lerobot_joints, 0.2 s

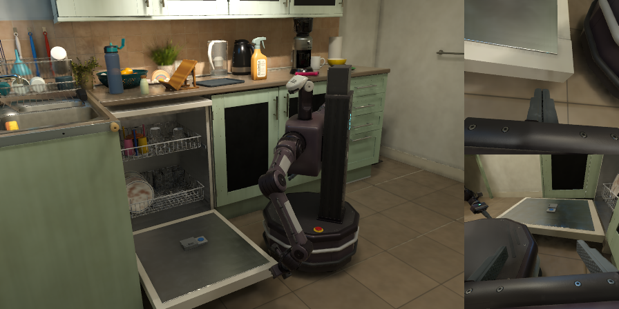R joints 56 106 -126 126 6 45 26, 223 -210 355, 33 91 -26, 94 -35 0, 110. L joints 0 83 -121 78 64 27 69, 56 469 168, 45 -47 -76, -62 -78 11, 0. Torso joints 189. Base. Camera -325 1782 1219, 38 -86 -33, -92 -39 -3
{"right_j1.pos": 56.1, "right_j2.pos": 106.0, "right_j3.pos": -126.4, "right_j4.pos": 126.1, "right_j5.pos": 5.6, "right_j6.pos": 45.4, "right_j7.pos": 26.4, "right_grip.pos": 100, "left_j1.pos": 0.3, "left_j2.pos": 82.6, "left_j3.pos": -120.8, "left_j4.pos": 78.1, "left_j5.pos": 64.0, "left_j6.pos": 27.0, "left_j7.pos": 69.1, "left_grip.pos": 0, "t1.pos": 189.3, "forward.pos": 0.0, "left.pos": 0.0, "turn_left.pos": 0.0}

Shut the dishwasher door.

{"right_j1.pos": 56.1, "right_j2.pos": 105.9, "right_j3.pos": -126.5, "right_j4.pos": 126.0, "right_j5.pos": 5.7, "right_j6.pos": 45.4, "right_j7.pos": 26.4, "right_grip.pos": 100, "left_j1.pos": -0.8, "left_j2.pos": 78.3, "left_j3.pos": -119.7, "left_j4.pos": 73.4, "left_j5.pos": 64.3, "left_j6.pos": 25.3, "left_j7.pos": 70.6, "left_grip.pos": 5, "t1.pos": 189.3, "forward.pos": 0.0, "left.pos": 0.0, "turn_left.pos": 0.0}
